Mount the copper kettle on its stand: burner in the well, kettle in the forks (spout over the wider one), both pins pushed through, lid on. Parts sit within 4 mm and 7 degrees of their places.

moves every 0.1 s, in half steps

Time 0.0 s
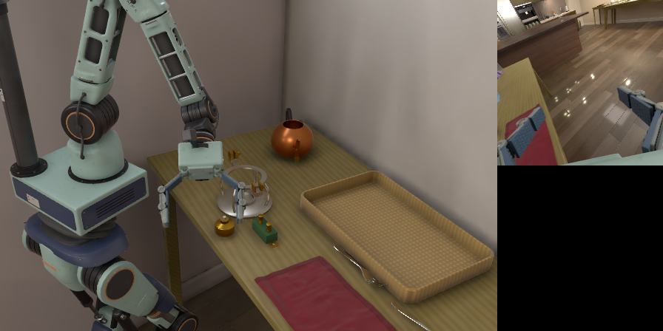C530 R480666480507547412400501492138e434555549

hold
B495500500
B483500500
B471500500
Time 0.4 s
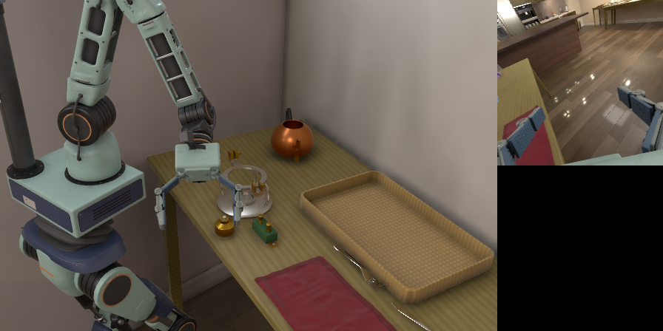C530 R478666478507547412400501493138e433555546

B467500500
B477500500
hold
hold
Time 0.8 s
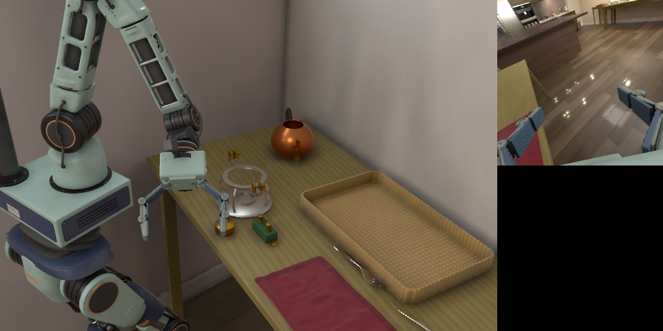C530 R472666470507547412400501492138e426555538

hold
hold
hold
hold
R500502500
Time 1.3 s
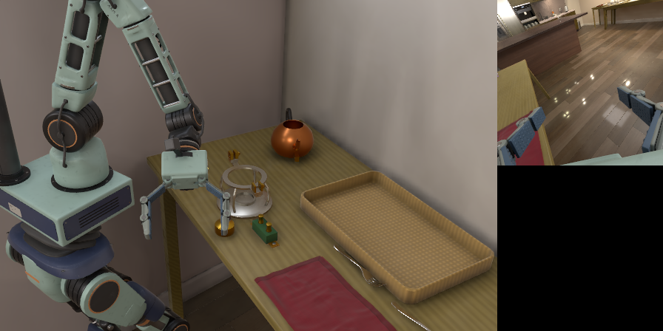C530 R472666470507547412400501492138e427555539

R500512500e500512500
R500526500e498526500
R500538500e500538500
R500548500e506544499
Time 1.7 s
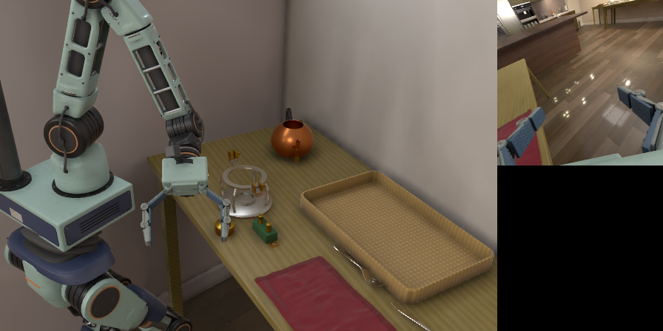C530 R472671470507547412400501492138e427560539

R500554500e513546498
R500546500e506542499
R500540500e498540500
R500536500e494540501
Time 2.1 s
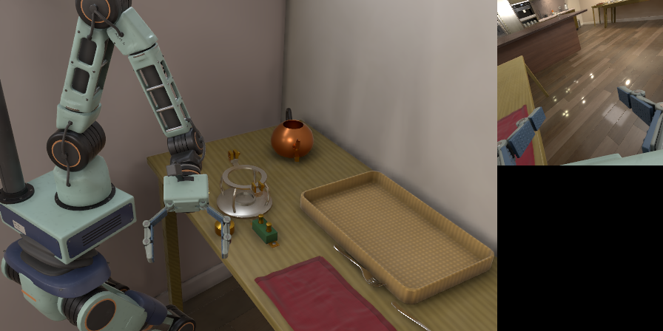C530 R472682470507547412400501492138e429570538

R500540500e496540501
R500544500e500542500
R500542500e500542500
R500538500e498538500
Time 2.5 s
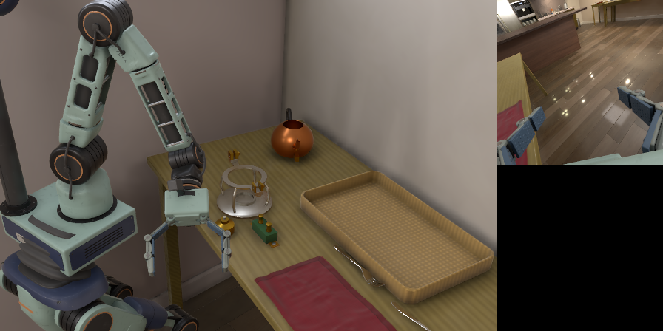C530 R472691470507547412400501492138e429579538

R500532500e491536502
R500522500e483528503
hold
hold
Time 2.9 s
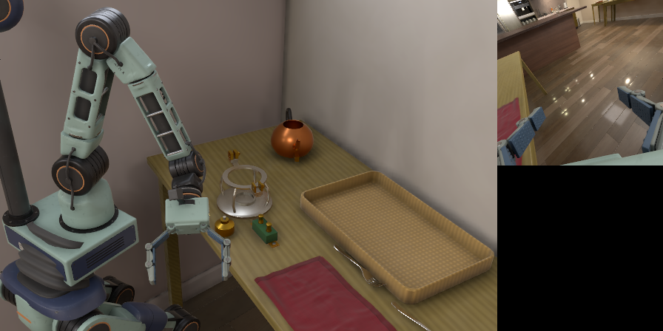C530 R472696470507547412400501492138e426585539

R500500500
hold
hold
R500498500
R500490500e502488500
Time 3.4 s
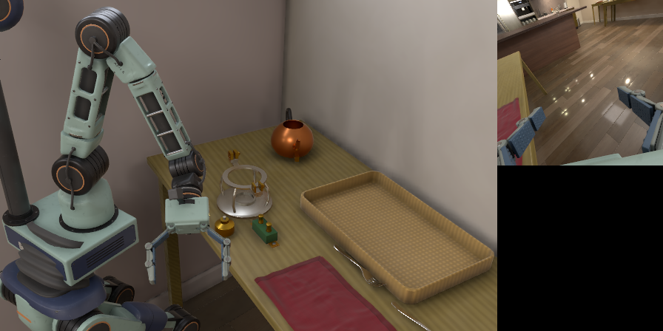C530 R472695470507547412400501492138e426585539

R500476500e504474501
R500462500e502462500
R500452500e494456501
R500450500e491456502
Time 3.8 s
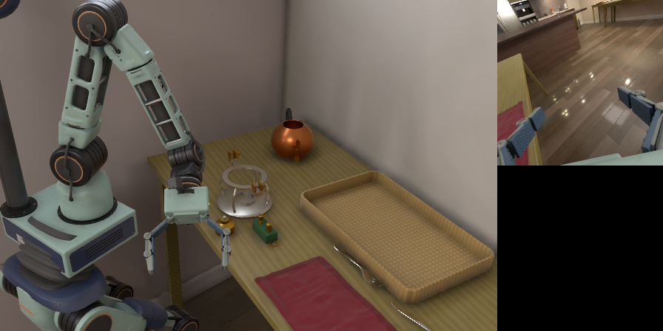C530 R472689470507547412400501492138e425577539

R500454500e494458501
R500458500e498458500
R500462500e504460499
R500462500e504460501
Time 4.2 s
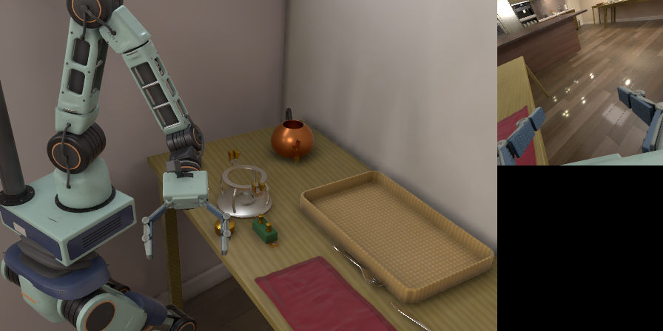C530 R472677470507547412400501492138e425568539

R500460500e502460500
R500460500e500460500
R500462500e502462498
R500466500e509462498
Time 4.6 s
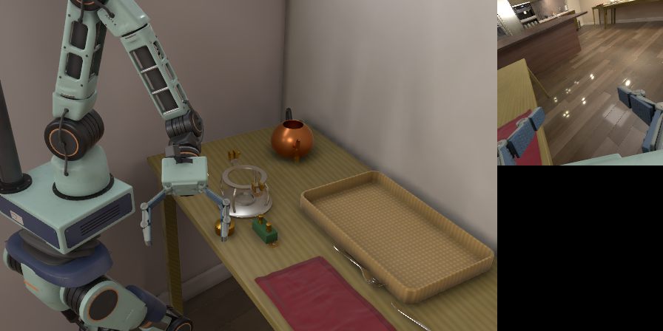C530 R472668470507547412400501492138e425559539

R500478500e517470497
hold
hold
hold
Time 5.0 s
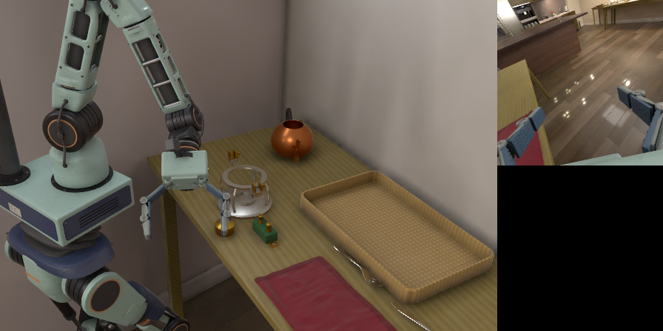C530 R472666470507547412400501492138e427555539

hold
hold
R500500500
R500508500e500508500
R500522500e500522500
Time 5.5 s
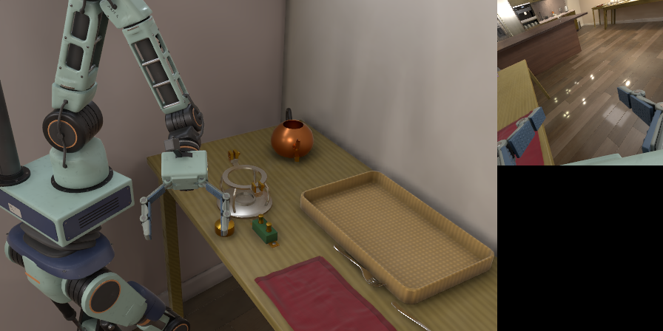C530 R472666470507547412400501492138e427556539

R500536500e500536500
R500546500e504544499
R500550500e511546498
R500546500e507544497
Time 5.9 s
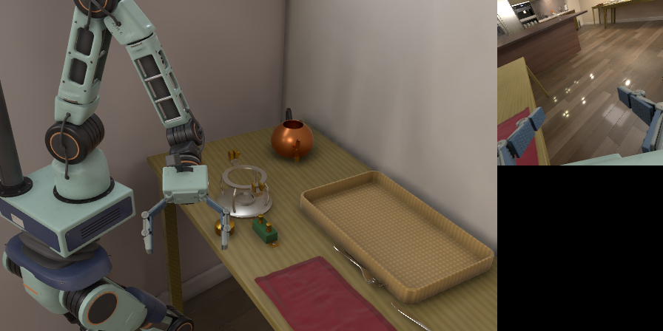C530 R472677470507547412400501492138e429565538

R500538500e498538500
R500538500e496538501
R500540500e498540500
R500542500e500540500
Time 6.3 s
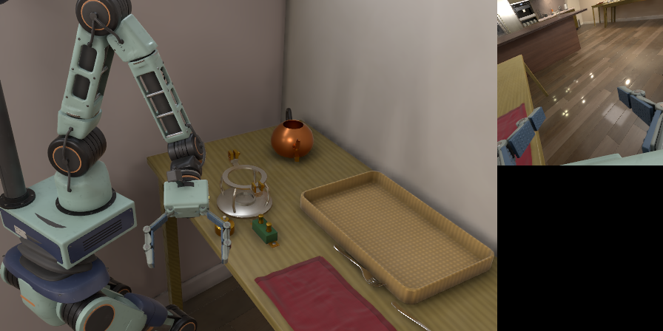C530 R472685470507547412400501492138e429574538

R500542500e500542500
R500538500e498540502
R500534500e494538501
R500526500e483534503
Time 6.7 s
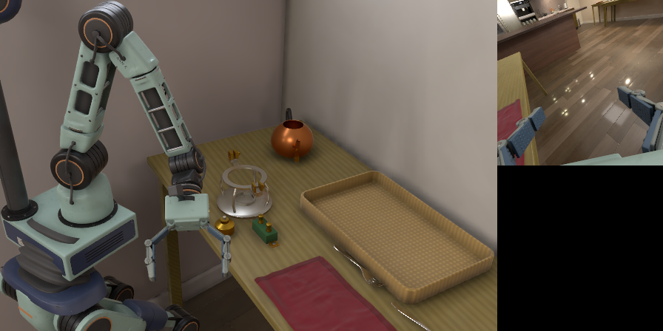C530 R472694470507547412400501492138e428583538

R500510500e487518504
hold
hold
hold
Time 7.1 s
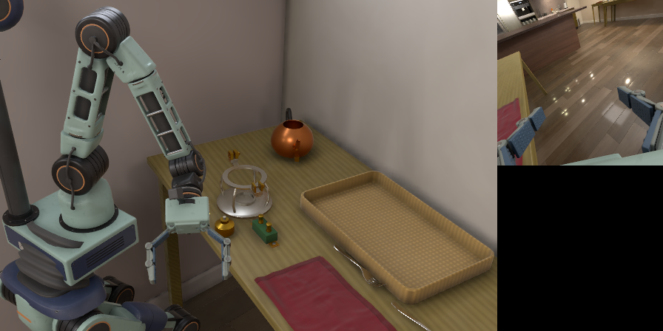C530 R472695470507547412400501492138e427585539

hold
hold
R500494500e500494500
R500482500e500482500
R500468500e500468500
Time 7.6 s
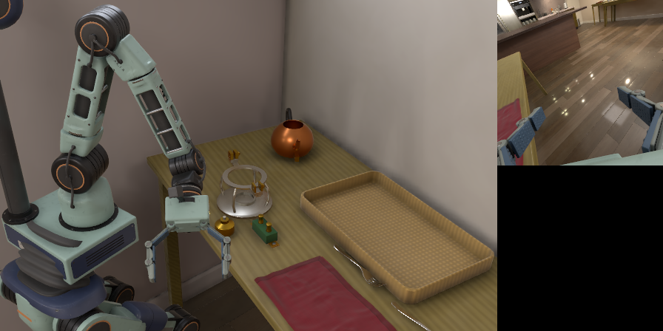C530 R472693470507547412400501492138e426583539

R500456500e494458501
R500450500e487456502
R500454500e491458502
R500460500e500462500
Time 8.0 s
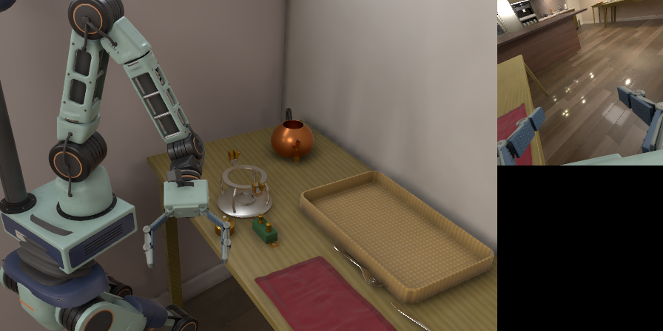C530 R472683470507547412400501492138e424574539

R500462500e504462499
R500464500e506460499
R500462500e504460499
R500458500e500458500
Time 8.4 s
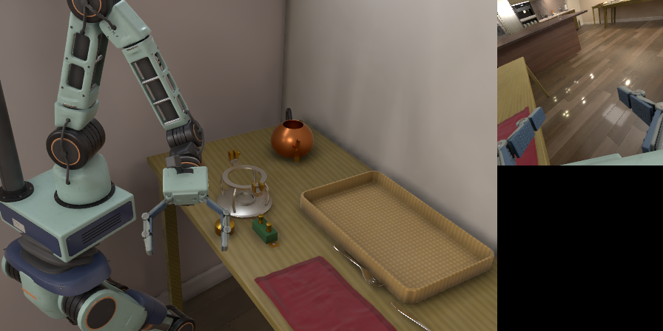C530 R472675470507547412400501492138e425565539

R500458500e500458500
R500462500e504460499
R500472500e515464497
R500484500e515476497
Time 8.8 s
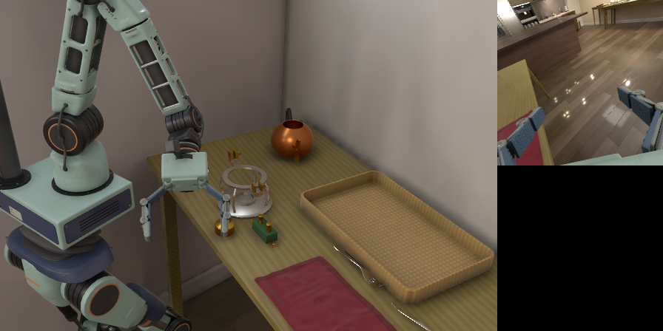C530 R472667470507547412400501492138e426556539

hold
hold
hold
R500498500
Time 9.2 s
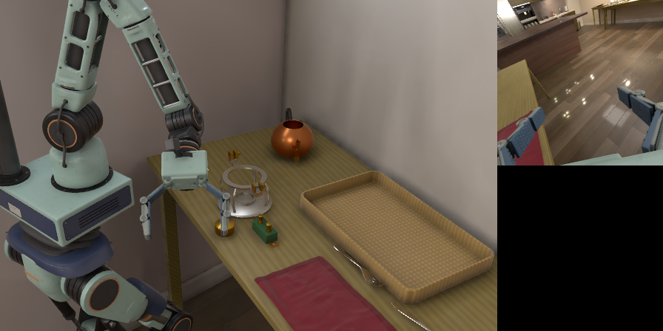C530 R472666470507547412400501492138e427555539

hold
R500502500
R500514500e500514500
R500528500e498530502
R500540500e500540500
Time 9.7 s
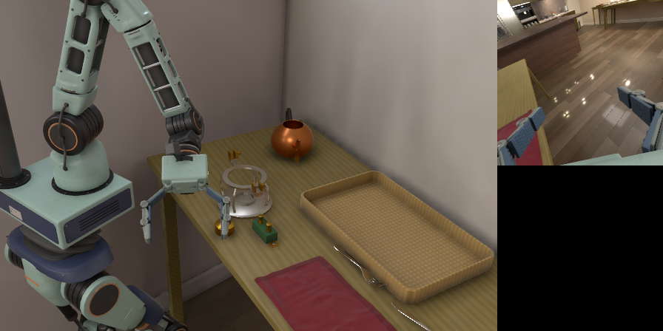C530 R472669470507547412400501492138e427558539

R500550500e509544498
R500552500e511546498
R500544500e502542500
R500536500e496538501
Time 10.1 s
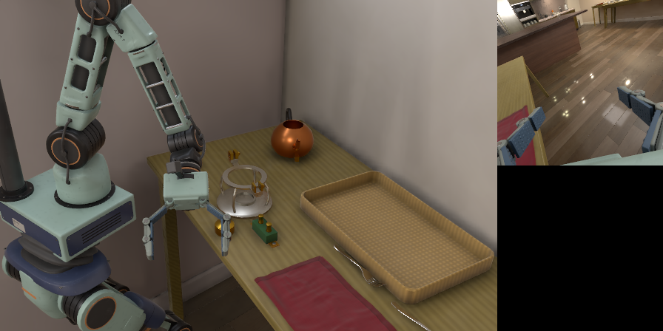C530 R472679470507547412400501492138e429568538

R500540500e500540500
R500540500e498540500
R500538500e496540499
R498540500e498540500
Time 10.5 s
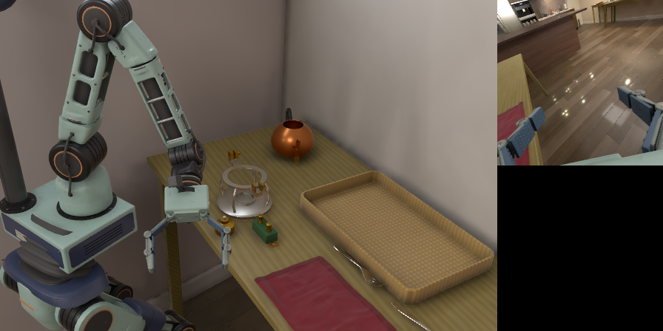C530 R472689470507547412400501492138e429577538

R500540500e498540502
R500532500e489536502
R500518500e485526503
R500506500e489510502
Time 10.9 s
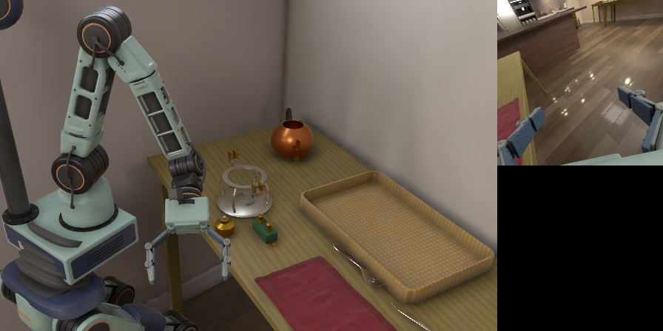C530 R472696470507547412400501492138e427585539

hold
hold
hold
hold
R500498500
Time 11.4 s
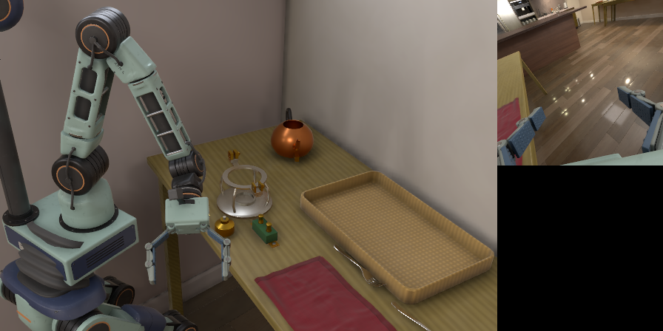C530 R472696470507547412400501492138e427585539

R500488500e500488500
R500474500e502472500
R500460500e500460500
R500450500e491456502
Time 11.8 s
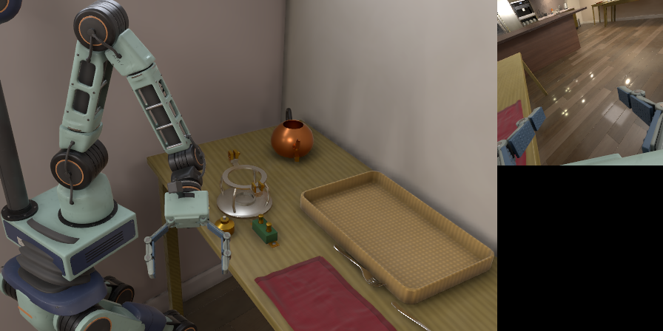C530 R472690470507547412400501492138e426579539

R500450500e489456502
R500458500e496460501
R500460500e500460500
R500462500e504462499
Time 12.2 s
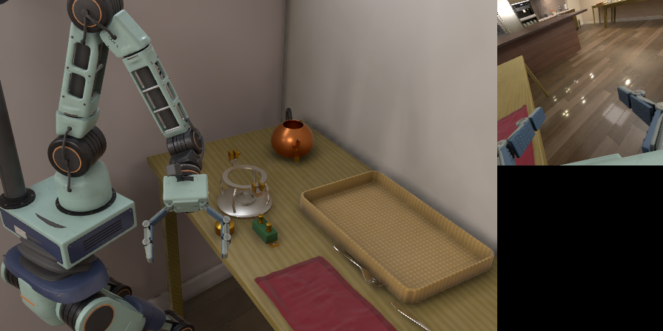C530 R472679470507547412400501492138e424570539

R500462500e502460498
R500460500e502460500
R500460500e502460500
R500462500e504460499
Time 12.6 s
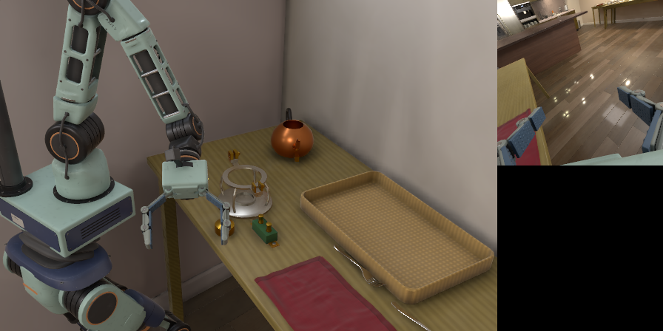C530 R472671470507547412400501492138e424561539

R500466500e511462498
R500478500e515470497
Re511486498
hold
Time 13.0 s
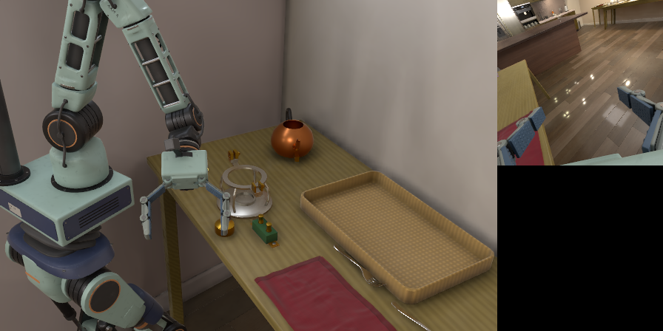C530 R472666470507547412400501492138e427555539

hold
hold
hold
R500500500
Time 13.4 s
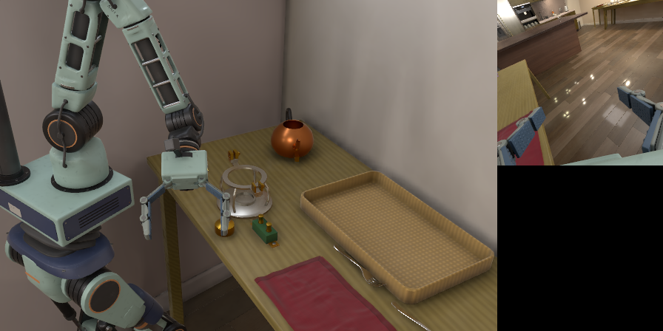C530 R472666470507547412400501492138e427555539

R500508500e500508500
R500522500e498522500
R500536500e498536500
R500546500e504544499
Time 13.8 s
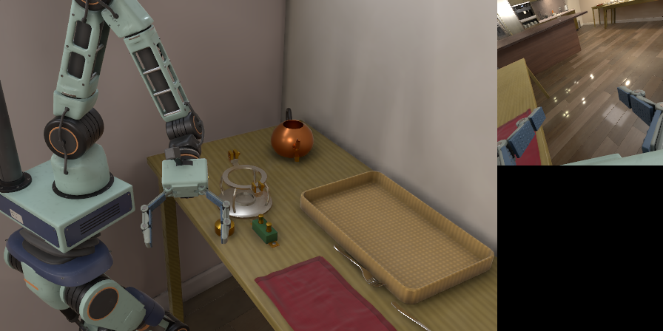C530 R472672470507547412400501492138e427560539

R500550500e511544498
R500546500e506542499
R500542500e502540500
R500540500e498540500
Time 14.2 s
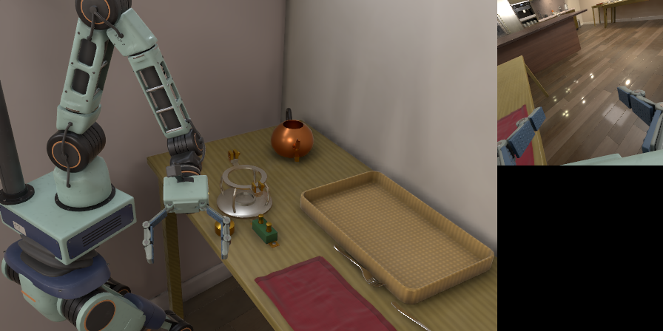C530 R472681470507547412400501492138e429569538

R500542500e498542500
R500540500e496540501
R500540500e496540501
R500540500e498540502
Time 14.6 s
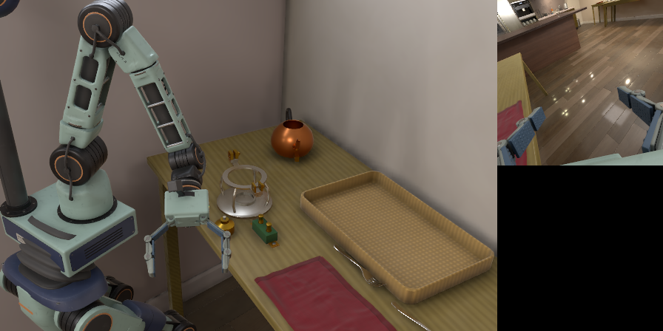C530 R472692470507547412400501492138e429579538

R500534500e492538500
R500522500e483532503
R500508500
hold
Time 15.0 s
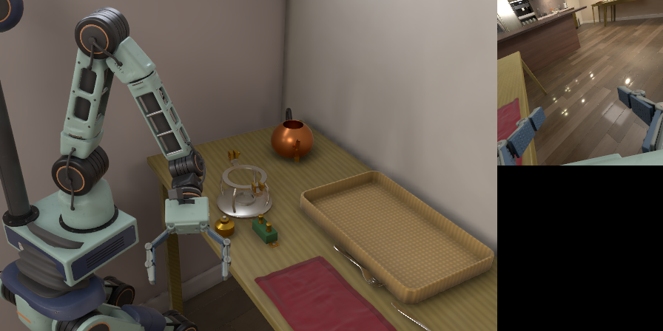C530 R472695470507547412400501492138e426585539

hold
hold
hold
hold
R500492500e500492500
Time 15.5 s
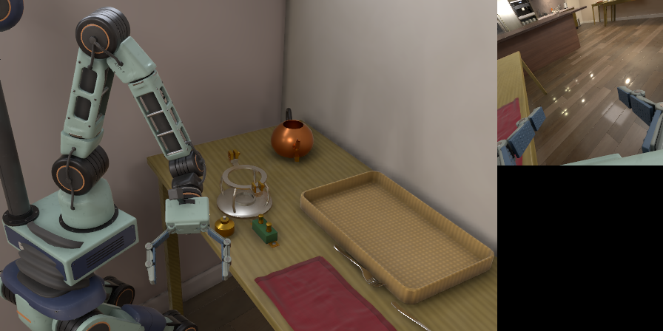C530 R472695470507547412400501492138e427585539

R500478500e500478500
R500464500e500464500
R500454500e494456501
R500448500e487454502
